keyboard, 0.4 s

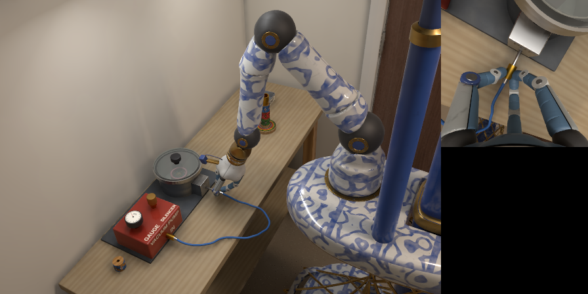R -88 1030 1015, -37 92 12, 51 9 86, 7, tips 0 -24 145, 5 0 147, -5 2 147. Base. Camera 1066, -6 64 76, 100 9 0

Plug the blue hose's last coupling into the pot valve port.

> a6 w3 z16
